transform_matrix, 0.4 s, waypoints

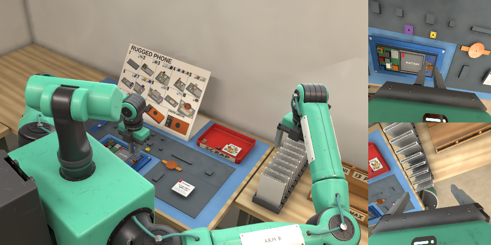R 648 -246 237, 0 0 -100, 0 -100 0, 110. L 421 256 53, 0 1 -100, 18 -98 -1, 20. Base. Camera -246 -593 996, 59 54 -60, 70 -72 5
right matrix: 1.000 0.000 -0.002 0.648 0.000 -1.000 -0.001 -0.246 -0.002 0.001 -1.000 0.237; gripper: 0.110
left matrix: 0.983 0.183 0.001 0.421 0.183 -0.983 0.007 0.256 0.002 -0.006 -1.000 0.053; gripper: 0.020
base: 0.000 0.000 0.000

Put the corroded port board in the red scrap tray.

left matrix: 0.983 0.182 -0.003 0.416 0.182 -0.983 0.003 0.249 -0.002 -0.004 -1.000 0.039
